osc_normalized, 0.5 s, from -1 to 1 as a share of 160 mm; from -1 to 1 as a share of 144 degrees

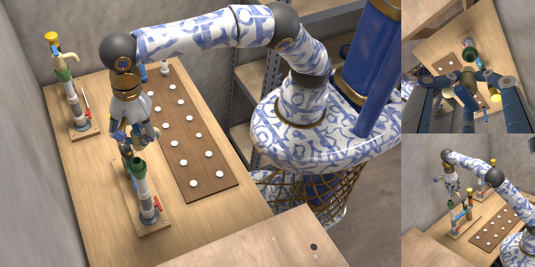R 587 61 367, 0 0 -100, 49 -87 0, 24, tips 0 -20 146, 17 10 145, -17 10 145. Base. Camera 681 648 1091, -25 -58 -78, -91 40 0

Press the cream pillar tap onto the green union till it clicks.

[0.039, 0.021, 0.003, 0.000, 0.001, 0.001, 0.87, 0.000, 0.000, 0.000, -0.002, -0.005, -0.006, 0.000, -0.006, 0.000, 0.000, 0.000, 0.000]
